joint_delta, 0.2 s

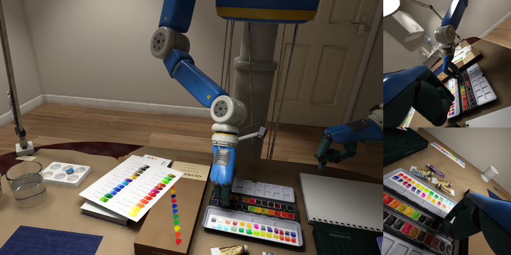R joints 17 14 -49 75 -5 -56 71, 494 -43 29, -9 12 -99, 98 -18 -11, 0, tips 14 40 124, 16 57 125, 7 45 63. L joints 22 56 -57 90 117 -33 -82, 459 170 141, 7 -25 -97, -26 93 -26, 0, tips 21 -44 80, 18 -48 125, 7 -44 75. Torso joints 808. Camera 1055 -31 506, -88 -17 -45, -20 98 3

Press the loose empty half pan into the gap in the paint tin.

R488483483492406488543500t503517493i503483493m500500500 Lt500500500i500500500m500500500
